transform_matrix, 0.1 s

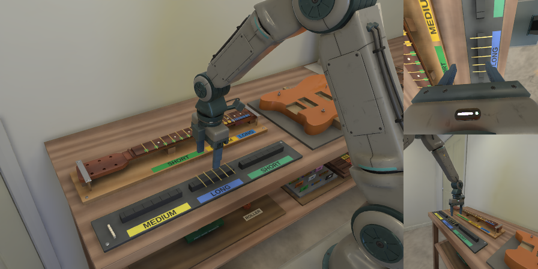R 521 62 65, 1 0 -100, -100 0 -1, 69. Base. Camera -46 468 650, 67 -45 -59, -54 -84 3
matrix: 0.002 -1.000 0.009 0.521 -1.000 -0.002 -0.003 0.062 0.003 -0.009 -1.000 0.065; gripper: 0.069
base: 0.000 0.000 0.000

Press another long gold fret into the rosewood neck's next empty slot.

matrix: 0.004 -1.000 0.007 0.497 -1.000 -0.004 -0.001 0.094 0.001 -0.007 -1.000 0.048
